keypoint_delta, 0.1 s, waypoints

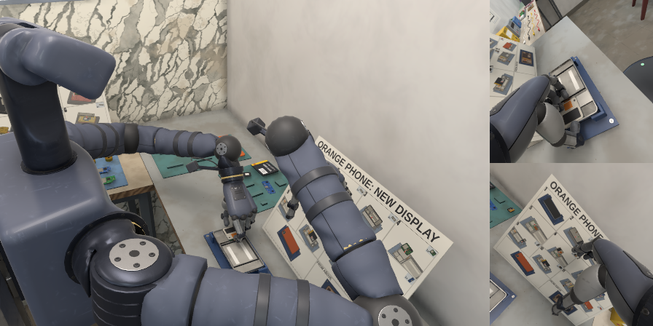R 148 512 648, 0 100 0, 78 0 63, 96, tips 15 -12 123, 21 106 124, 4 106 125, -13 107 122, -28 104 102. L -20 719 772, -9 100 -4, -42 0 91, 29, tips 16 -17 107, 16 -77 107, 6 -44 73, -10 -40 65, -21 -40 59. Base. Camera 749, 1 54 84, 100 -2 0

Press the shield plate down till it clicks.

R500500500 L506496494498500494495500502i500500500m500500500r500500500l500500500 B500500500
